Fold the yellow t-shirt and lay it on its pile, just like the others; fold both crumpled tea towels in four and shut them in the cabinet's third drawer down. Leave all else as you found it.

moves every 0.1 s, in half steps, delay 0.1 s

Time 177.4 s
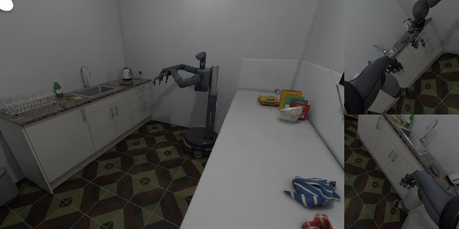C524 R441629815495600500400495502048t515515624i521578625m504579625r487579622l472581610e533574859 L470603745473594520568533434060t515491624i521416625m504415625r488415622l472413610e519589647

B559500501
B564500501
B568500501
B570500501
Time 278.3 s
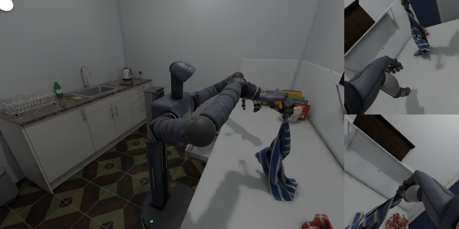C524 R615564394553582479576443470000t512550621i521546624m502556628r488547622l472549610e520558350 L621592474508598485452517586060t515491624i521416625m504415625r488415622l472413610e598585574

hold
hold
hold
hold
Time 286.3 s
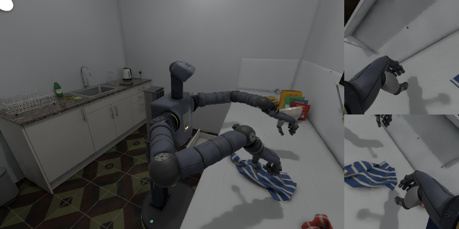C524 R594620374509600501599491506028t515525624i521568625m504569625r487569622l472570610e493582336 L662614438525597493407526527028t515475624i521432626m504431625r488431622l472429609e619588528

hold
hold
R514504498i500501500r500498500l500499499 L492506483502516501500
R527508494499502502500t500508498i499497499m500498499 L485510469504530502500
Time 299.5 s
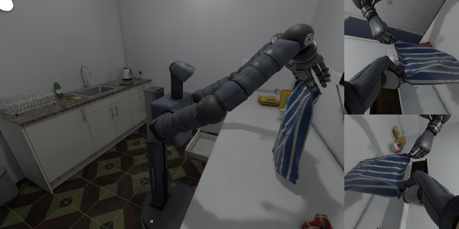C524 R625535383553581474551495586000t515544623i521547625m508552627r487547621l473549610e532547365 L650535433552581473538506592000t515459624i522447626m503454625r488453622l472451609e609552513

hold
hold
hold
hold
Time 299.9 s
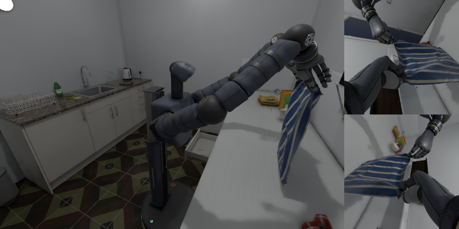C524 R625536383552581474551495586000t515544623i521547625m508552627r487547621l473549610e532547365 L651536433553581473538505592000t515459624i522447626m503454625r488453622l472451609e609552513

R500500500
hold
hold
hold
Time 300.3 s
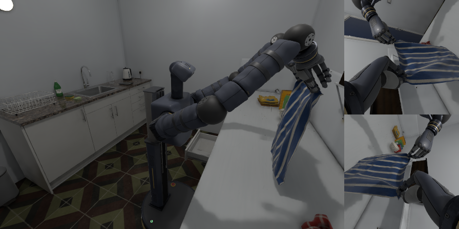C524 R625536383552581474551495586000t515544623i521547625m508552627r487547621l473549610e532547365 L651536433553581474538505592000t515459624i522447626m503454625r488453622l472451609e609552513

hold
hold
hold
hold
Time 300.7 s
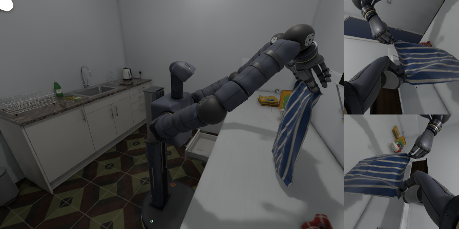C524 R625536383552581474551495586000t515544623i521547625m508552627r487547621l473549610e532547365 L651536433553581474538505592000t515459624i522447626m503454625r488453622l472451609e609552513

hold
hold
hold
hold
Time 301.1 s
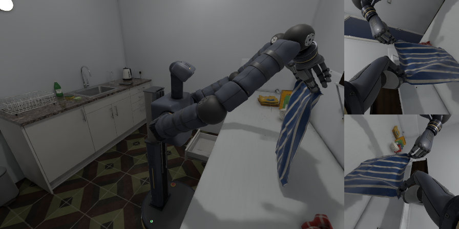C524 R625536383552581474551495586000t515544623i521547625m508552627r487547621l473549610e532547365 L651536433553581474538505592000t515459624i522447626m503454625r488453622l472451609e609552513

hold
hold
hold
hold
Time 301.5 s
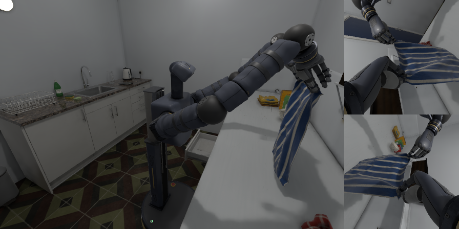C524 R625536383552581474551495586000t515544623i521547625m508552627r487547621l473549610e532547365 L651536433553581474538505592000t515459624i522447626m503454625r488453622l472451609e609552513

hold
hold
hold
hold
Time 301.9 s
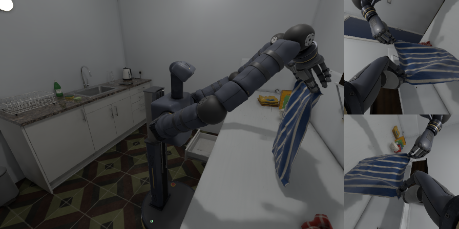C524 R625536383552581474551495586000t515544623i521547625m508552627r487547621l473549610e532547365 L651536433553581474538505592000t515459624i522447626m503454625r488453622l472451609e609552513

hold
hold
hold
hold
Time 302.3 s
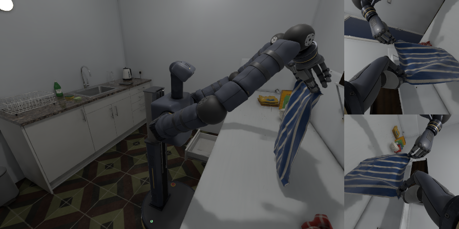C524 R625536383552581474551495586000t515544623i521547625m508552627r487547621l473549610e532547365 L651536433553581474538505592000t515459624i522447626m503454625r488453622l472451609e609552513

hold
hold
hold
hold
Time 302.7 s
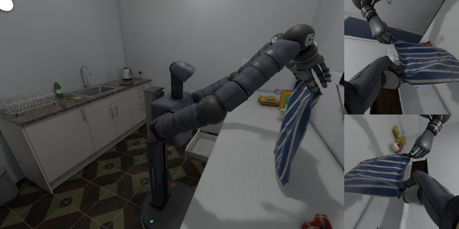C524 R625536383552581474551495586000t515544623i521547625m508552627r487547621l473549610e532547365 L651536433553581474538505592000t515459624i522447626m503454625r488453622l472451609e609552513

hold
hold
hold
hold
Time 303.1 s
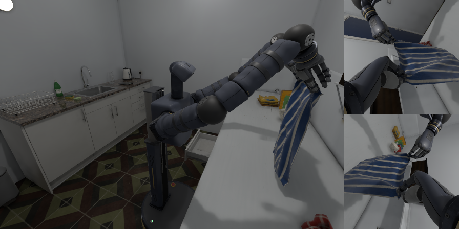C524 R625536383552581474551495586000t515544623i521547625m508552627r487547621l473549610e532547365 L651536433553581474538505592000t515459624i522447626m503454625r488453622l472451609e609552513

hold
hold
hold
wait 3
R511502494499500497500 L511502496
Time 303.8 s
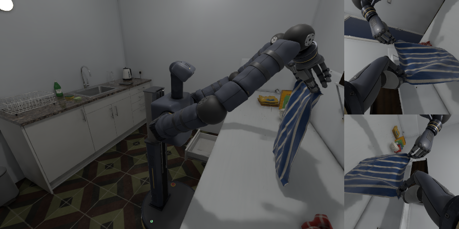C524 R625536383552581474551495586000t515544623i522547625m508552627r487547621l473549610e532547365 L651536433553581474538505592000t515459624i522447626m503454625r488453622l472451609e609552513

R523506488 L522506490499500497500
R528510486497500497500 L529510484
R530508487497500497500 L529510484497500497500
R528506486498500495500 L528508486498498495500
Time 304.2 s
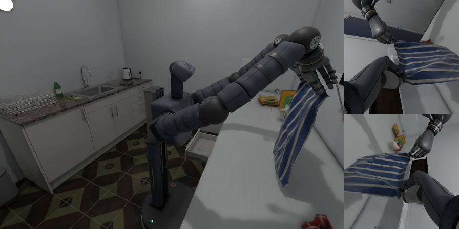C524 R631537380554579473551495586000t515544623i522547625m508552627r487547621l473549610e535548367 L656537430554580473539506592000t515459624i522447626m503454625r488453622l472451609e609552510

R525506487 L525506487498498495500
R525508487497500497500 L524506487498500495500
R526508485497500497500 L525506487
R527508488498500495500 L528508486497500497500
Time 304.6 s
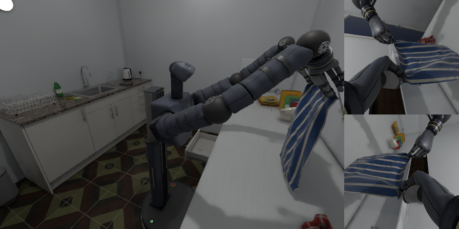C524 R637539377556578472550495586000t515544623i522547625m508552627r487547621l473549610e539549370 L662539427556578472538505592000t515459624i522447626m503454625r488453622l472451609e608553506

R527508488 L528508486497500497500
R525508487499500497500 L525506487498500495500
R523508488497500497500 L523506488
R515512491 L517512492
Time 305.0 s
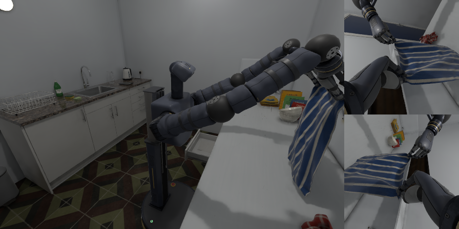C524 R642541374558576471550494586000t515544623i522547625m508552627r487547621l473549610e542550373 L667540425558576471538506592000t515458624i522447626m503454625r488453622l472451609e607553502

R509516495500500500500 L507518494
R503518497 L503520497501500503500
R503520499501500503500 L504520502
R501522498e495506487 L503520499501500503500
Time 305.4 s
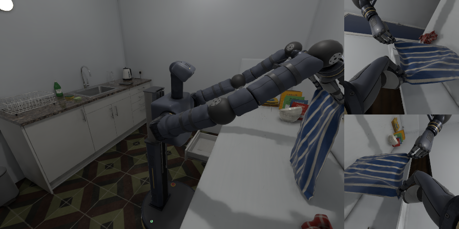C524 R644545373558576471550494586000t515544623i522547625m508552627r487547621l473549610e543552372 L669545424557577471538506592000t515458624i522447626m503454625r488453622l472451609e608555501

R503522499501500503500 L503522499
R503520499 L501522498501500503500
R500520500503500503500 L500520500e509508515
R486524507503500503500 L488524508503500503500
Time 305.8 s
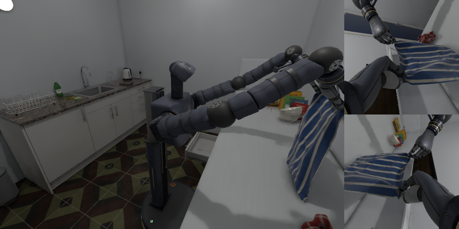C524 R645549373557577472550495586000t515544623i522547625m508552627r487547621l473549610e542554371 L670549423556578472538506592000t515459624i522447626m503454625r488453622l472451609e610557502

R471530516502500505500 L471528516502500505500
R461532518502500505500 L463532519502500505500
R461530518504500506500 L461532520502500505500
R463532519504500506500 L461532520504500506500
